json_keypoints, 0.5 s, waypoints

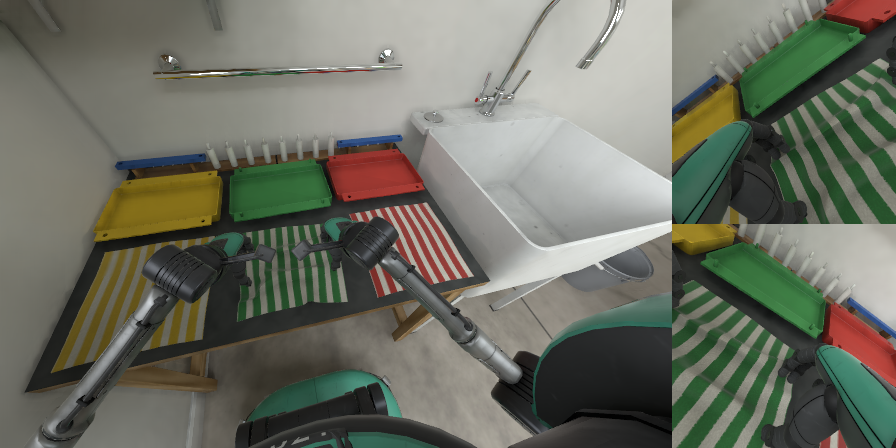R 429 -96 29, 2 10 -99, 100 -1 2, 59, tips 15 10 125, 24 84 126, 6 84 125, -10 40 66, -21 39 60. L 433 97 30, 1 -9 -100, -100 1 -1, 60, tips 15 -9 125, 24 -84 126, 6 -84 126, -10 -40 66, -21 -39 60. Base. Head -14 42. Camera 156 -20 500, 59 -18 -79, -24 -97 4
{"right": {"points": [426.9, -107.6, 148.4, 389.4, -95.3, 28.3, 468.8, -95.9, 29.7], "thumb": [15.0, 9.7, 124.6], "index": [23.8, 84.1, 125.6], "middle": [6.4, 84.2, 125.4], "ring": [-9.5, 40.0, 66.3], "little": [-21.3, 38.9, 60.0]}, "left": {"points": [432.4, 108.1, 149.4, 393.4, 97.4, 29.6, 473.3, 96.9, 30.3], "thumb": [15.1, -9.4, 124.6], "index": [23.5, -84.3, 125.6], "middle": [5.8, -84.4, 125.8], "ring": [-9.8, -40.4, 66.0], "little": [-21.4, -39.5, 59.7]}, "base": [0.0, 0.0, 0.000], "head": [-0.245, 0.733]}

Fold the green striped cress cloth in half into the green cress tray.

{"right": {"points": [426.3, -107.4, 141.2, 388.6, -95.1, 21.2, 468.5, -95.6, 22.6], "thumb": [15.3, 8.8, 124.7], "index": [23.7, 84.3, 125.6], "middle": [6.4, 84.3, 125.8], "ring": [-9.6, 40.1, 66.4], "little": [-21.2, 38.9, 60.1]}, "left": {"points": [432.7, 108.1, 142.6, 393.5, 97.4, 22.8, 473.8, 96.9, 23.4], "thumb": [15.5, -8.9, 124.7], "index": [23.5, -84.5, 125.6], "middle": [5.8, -84.6, 125.9], "little": [-21.2, -39.5, 59.8]}}
